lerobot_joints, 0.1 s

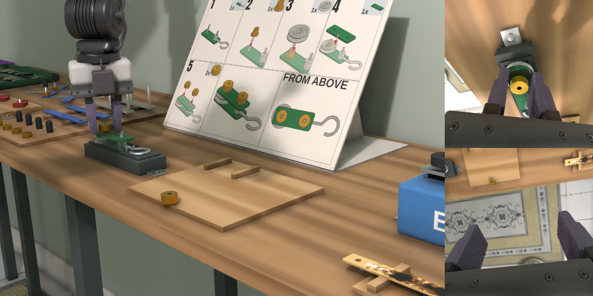R joints 41 16 -61 99 -123 84 -28, 446 36 306, -5 40 -92, 100 5 -3, 94. L joints -31 37 -44 112 1 -65 31, 58 212 56, 0 0 -100, 41 91 0, 28. Torso joints 635. Camera 940 -272 291, -74 61 -28, 65 76 -4
{"right_j1.pos": 41.4, "right_j2.pos": 16.3, "right_j3.pos": -61.2, "right_j4.pos": 98.6, "right_j5.pos": -122.8, "right_j6.pos": 83.7, "right_j7.pos": -27.6, "right_grip.pos": 100, "left_j1.pos": -31.3, "left_j2.pos": 37.1, "left_j3.pos": -44.3, "left_j4.pos": 112.0, "left_j5.pos": 0.6, "left_j6.pos": -65.1, "left_j7.pos": 31.0, "left_grip.pos": 29, "t1.pos": 635.3}

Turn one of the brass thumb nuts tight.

{"right_j1.pos": 41.4, "right_j2.pos": 16.3, "right_j3.pos": -61.2, "right_j4.pos": 98.6, "right_j5.pos": -122.9, "right_j6.pos": 83.7, "right_j7.pos": -27.6, "right_grip.pos": 100, "left_j1.pos": -37.7, "left_j2.pos": 30.3, "left_j3.pos": -34.0, "left_j4.pos": 112.0, "left_j5.pos": -0.9, "left_j6.pos": -65.2, "left_j7.pos": 50.3, "left_grip.pos": 29, "t1.pos": 635.5}
